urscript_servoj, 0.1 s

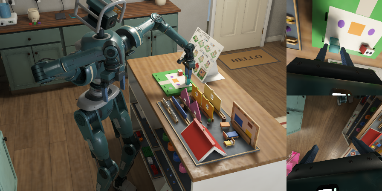R joints 151 62 -122 107 -59 105 -139, 365 -321 459, 0 0 -100, 0 100 0, 110. L joints 49 98 -84 90 -84 55 -137, 276 600 85, 0 0 -100, -79 62 0, 42. Torso joints 469. Base. Camera 1158 -1242 1213, -48 69 -54, 83 56 -2
servoj([2.6324, 1.0871, -2.1319, 1.8595, -1.0226, 1.8360, -2.4299]) # right
rq_move(0) # right
servoj([0.8486, 1.7122, -1.4596, 1.5757, -1.4655, 0.9633, -2.3997]) # left
rq_move(158) # left
set_torso([0.469])
set_base([0.000, 0.000, 0.0000])

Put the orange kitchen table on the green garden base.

servoj([0.8829, 1.7702, -1.3700, 1.6371, -1.4668, 1.0861, -2.3813]) # left
rq_move(130) # left
